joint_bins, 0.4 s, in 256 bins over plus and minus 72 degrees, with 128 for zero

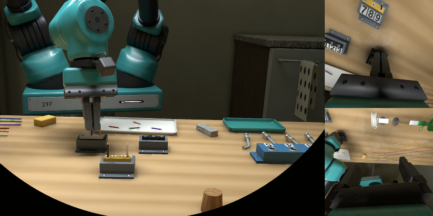R joints -8 27 82 -21 75 14, 643 -309 1145, 0 0 -100, 0 -100 0, 94. L joints -27 57 91 -46 37 65, 706 -58 875, 27 2 -96, 3 -100 -1, 2. Camera 1346 -107 1067, -93 27 -24, 27 96 3

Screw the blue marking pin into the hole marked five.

128 128 128 128 128 128 255 128 128 128 128 127 126 0
